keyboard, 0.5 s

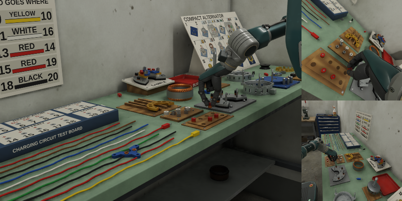R 185 329 1153, 1 100 0, -80 1 60, 5, tips 16 36 125, 23 54 125, 6 57 127, -10 40 58, -21 40 53. Base. Camera 368, -1 27 96, 100 4 0

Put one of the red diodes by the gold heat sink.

> a79 r9 w59 e1 x5 thumb -1 2 -1 ring -1 2 -1 little 0 1 -2
